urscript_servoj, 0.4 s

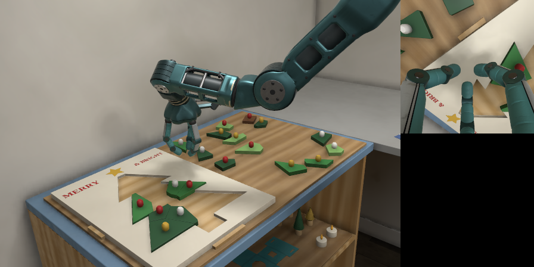R joints -30 36 64 -43 -98 -97, 549 175 91, 2 -3 -100, -49 87 -4, 24, tips 0 -21 152, 18 10 152, -18 10 152. Torso joints 727. Base. Camera -279 785 566, 72 -58 -39, -64 -76 -6
servoj([-0.5164, 0.6344, 1.1152, -0.7451, -1.7032, -1.6930])
rq_move(213)
set_thumb([0.000, -0.021, 0.152])
set_index([0.018, 0.010, 0.152])
set_middle([-0.018, 0.010, 0.152])
set_torso([0.727])
set_base([0.000, 0.000, 0.0000])

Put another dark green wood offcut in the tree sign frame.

servoj([-0.2928, 0.6956, 0.9739, -0.6866, -1.4963, -1.8148])
set_thumb([0.000, -0.020, 0.152])
set_middle([-0.017, 0.010, 0.152])
set_base([0.000, 0.000, -0.0001])
